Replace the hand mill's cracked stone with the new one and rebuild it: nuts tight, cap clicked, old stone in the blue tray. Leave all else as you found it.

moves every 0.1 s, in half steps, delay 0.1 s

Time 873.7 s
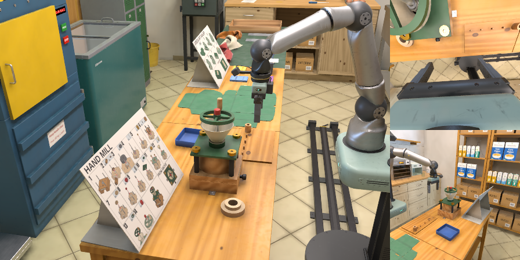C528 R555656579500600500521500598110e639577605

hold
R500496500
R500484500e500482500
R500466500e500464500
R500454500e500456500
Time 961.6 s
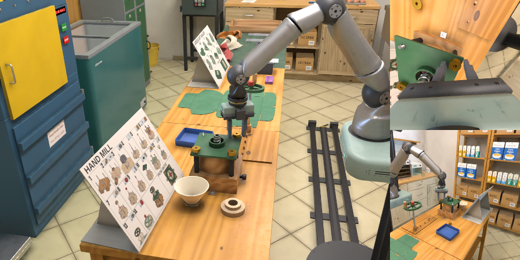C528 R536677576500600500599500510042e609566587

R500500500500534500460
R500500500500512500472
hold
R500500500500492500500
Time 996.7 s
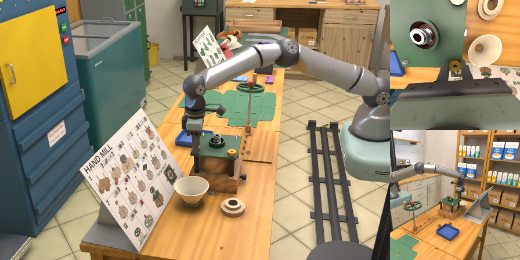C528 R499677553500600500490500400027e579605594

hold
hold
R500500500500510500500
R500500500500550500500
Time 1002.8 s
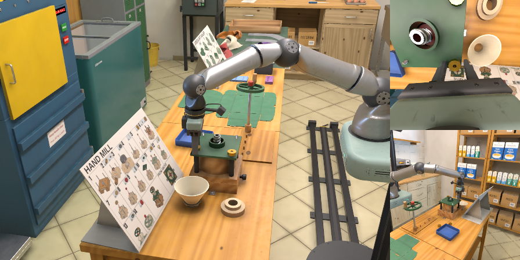C528 R499677553500600500490500401042e579604594

R500500500500594500500
R500500500500614500500e503492488
R500500500500616500500
R500500500500616498500
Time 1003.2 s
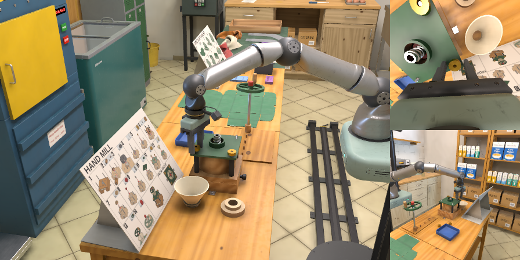C528 R499677553500600500436500423042e579603592

R500500500500618500500
R500500500500618500500
R500498500500616500500
R500500500500616500500
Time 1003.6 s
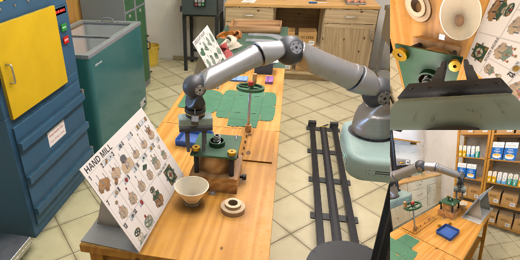C528 R499677553500600500400500503042e581600588

R500500500500616500500
R500500500500618500500
R500500500500618500500
R500500500500616500500e504496484
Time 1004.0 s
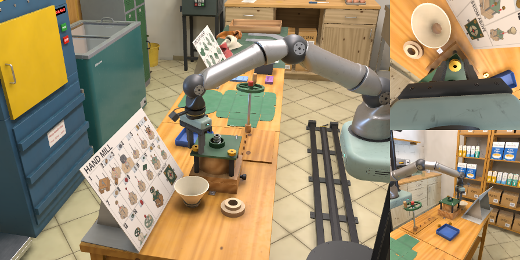C528 R499677553500600500440500580042e582598584

R500500500500608500460
R500500500500568500460
R500500500500522500467
R500500500500502500500
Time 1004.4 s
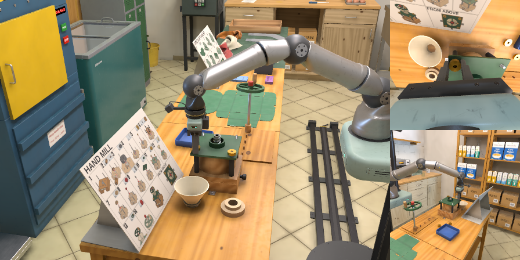C528 R499677553500600500509500600027e583598581

R500500500500492500500
R500500500500454500500
R500500498500414500500
R500500500500396500500
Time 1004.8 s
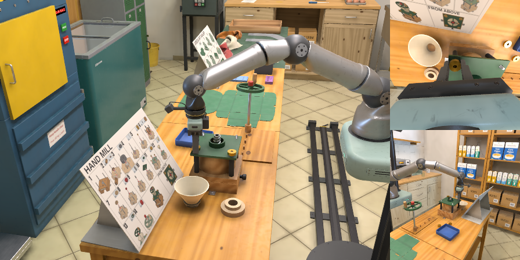C528 R499677553500600500495500600027e583598581

R500500500500392500500
R500500500500392500500
R500500500500392500500
R500500500500392500500
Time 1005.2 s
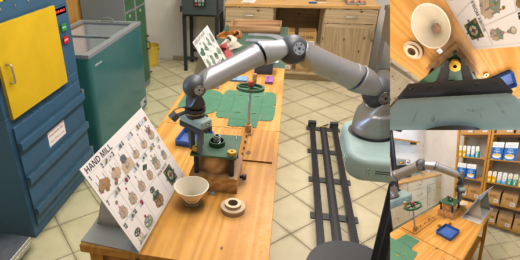C528 R499677553500600500424500565027e582599585

R500500500500392500500
R500500500500394500500
R500500500500394500500e492514521
R500498500500392500500
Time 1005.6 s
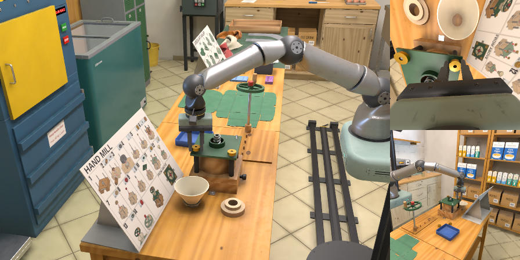C528 R499677553500600500401500489027e580601589

R500498502500392500500
R500500500500392500500
R500500500500400500500
R498494500500438500500
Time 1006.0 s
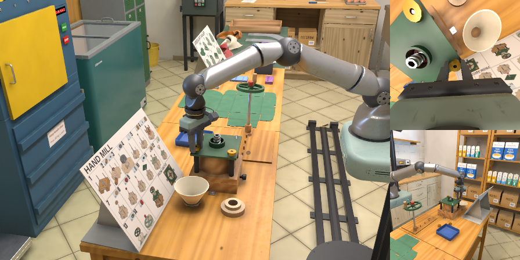C528 R499677553500600500441500419027e579603592

R498486500
R500484500
R500484500
hold
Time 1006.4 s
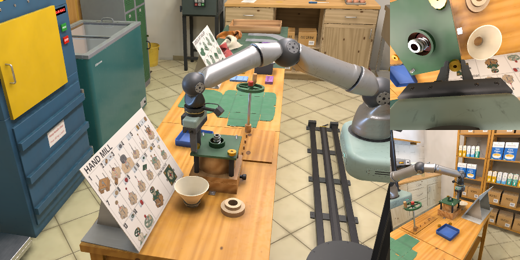C528 R499674553500600500465500406027e579604593

hold
hold
R503482506500512500500
R508466515500526500500
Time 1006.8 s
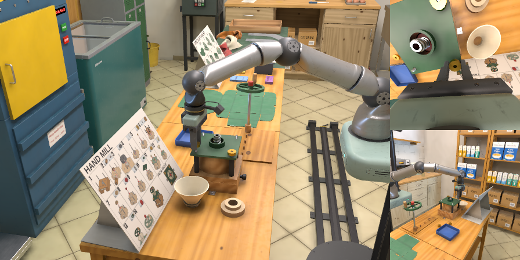C528 R499673553500600500465500406027e579603593

R517466532500550500500
R523478545500572500500
R527490551500584500500
R526498553500586500500
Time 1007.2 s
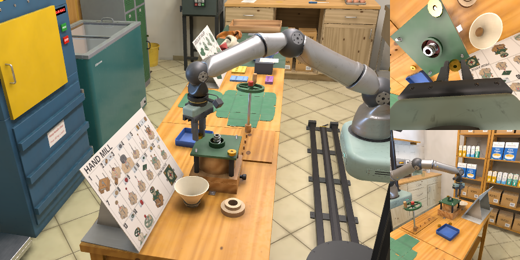C528 R502667559500600500433500425027e584595597

R526504555500588500500
R528506555500588500500e527464525
R528510553500588498500
R526514553500588498500
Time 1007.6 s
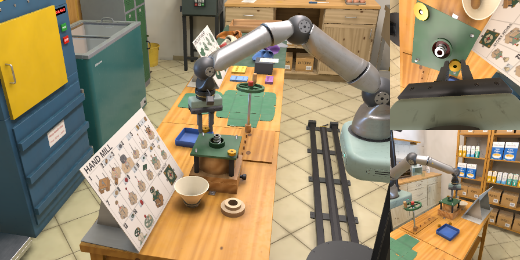C528 R508668571499600500401499483027e590586603

R526518553500588500500
R528520555500588500500
R528522555500588500500
R528526555500588500500
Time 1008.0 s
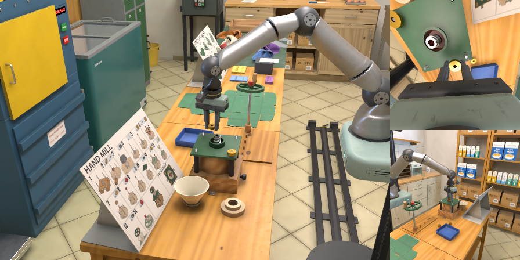C528 R514672583500600500413500549027e596580605

R528530555500588500500
R528534555500588498500
R528540555500588498500
R528548553500588500500
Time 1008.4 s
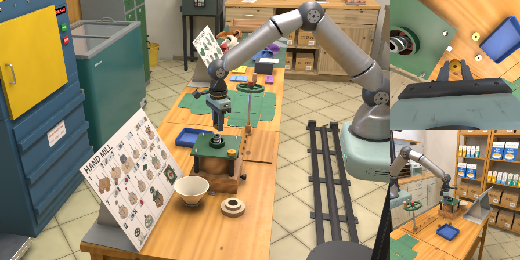C528 R521678596500600500463500593027e599576606

R528562553500586500500
R527574551500582500500
R522586543500570500500
R517594532500552500500
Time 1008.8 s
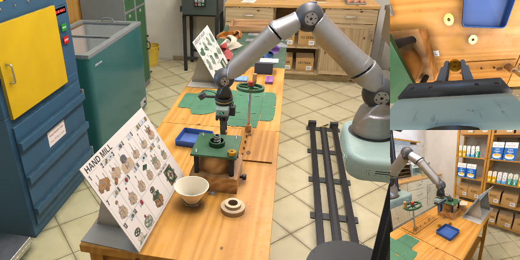C528 R527692607500600500528500596027e598577606

R510586519502530500500
R505570509502512500500
R502548502
R500528502
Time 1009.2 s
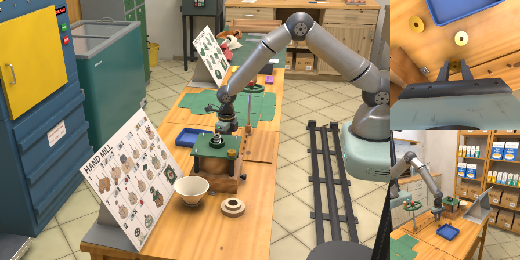C528 R529711612500600500552500585027e591586606

R500512500
hold
hold
R500502500500500500515
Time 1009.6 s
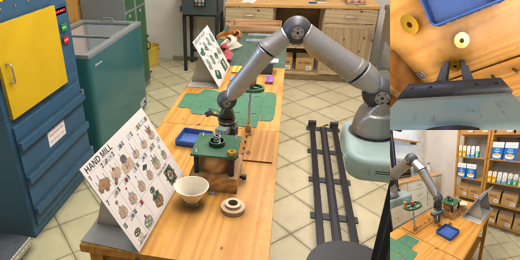C528 R529714612500600500552500585027e589588606

hold
hold
hold
R500490498
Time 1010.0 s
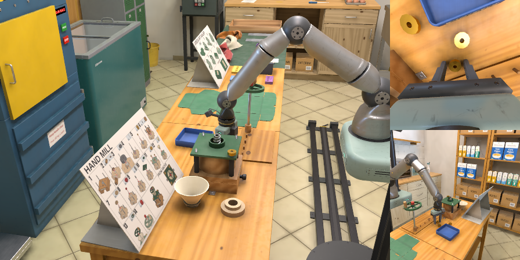C528 R529714612500600500552500585042e589588606

R500470500
R500444498500502500500
R501420494500506500500
R500408482500512500500
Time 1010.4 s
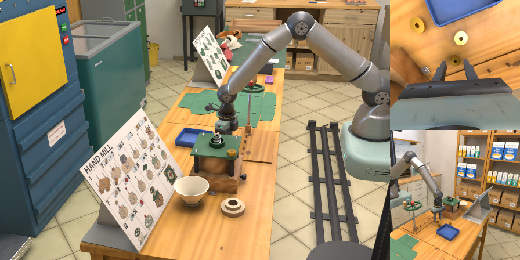C528 R529706612500600500553500585042e592584606

R499404468498522500500e542452480
R499408452498532500500e539458470
R500414440500542498500e535462457
R500424428500552498500
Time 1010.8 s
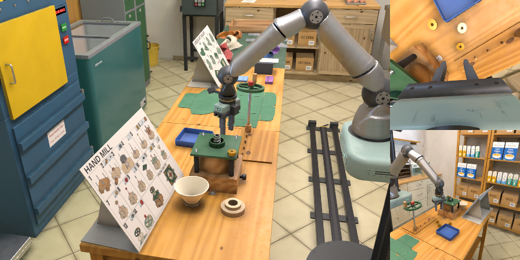C528 R529685604500600500569501573042e601573601

R499434419500558500500
R501444412500562500500
R500450407500566500500
R498458403500570500500
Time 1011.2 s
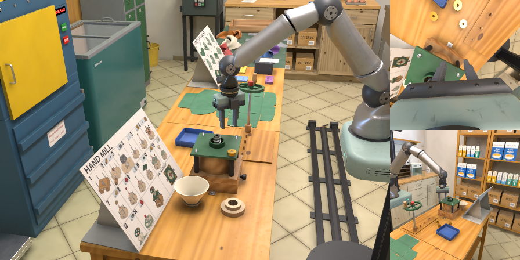C528 R529671585500600500594500535042e607568589

R501466401500572500500
R501474400500572500500
R501482398500574500500
R500496403500570500500
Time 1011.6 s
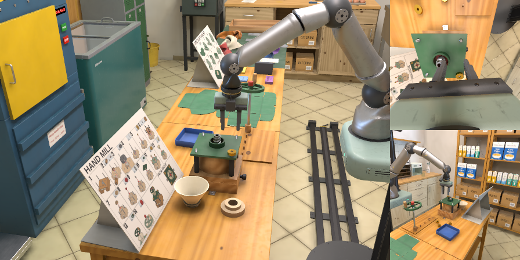C528 R529663563500600500598500481042e611567577

R499510417500558500500
R498522441498542500500
R499532468500524500500
R500526486500512500500
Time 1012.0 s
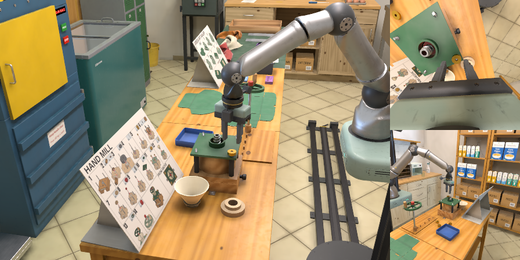C528 R529666547500600500583500444042e610570566

R500514496
hold
hold
hold
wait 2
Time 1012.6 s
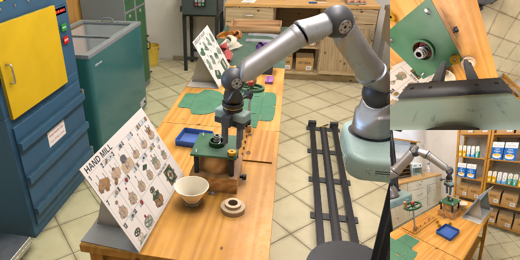C528 R529669546500600500581500442042e609572565

hold
R500512498500498500500
R500524498
R498532500
R500532500
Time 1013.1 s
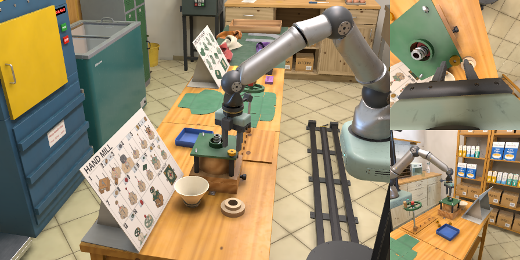C528 R529673546500600500582500443042e608573564

R500526500
R500518500
hold
hold
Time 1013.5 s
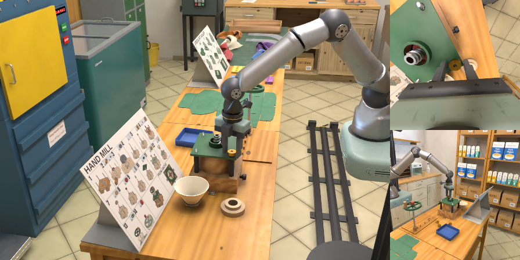C528 R529678546500600500582500443042e606575564

R500500500500500500460
R500500500500500500460
R500500500500500500473
hold
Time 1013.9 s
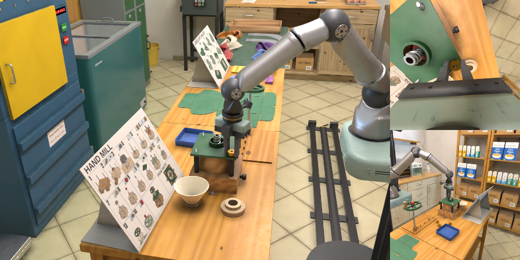C528 R529678546500600500582500443027e606575564

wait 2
R500500500500450500500
R500500500500400500500
R500500500498386500500
R500500500498386500500
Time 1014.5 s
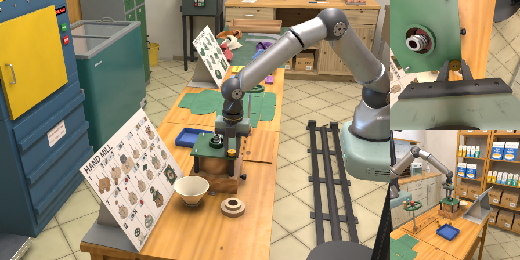C528 R529678546500600500599500487027e605574566

R500500500500384500500
R500500500500384500500
R500500500500384500500
R500500500498384500500
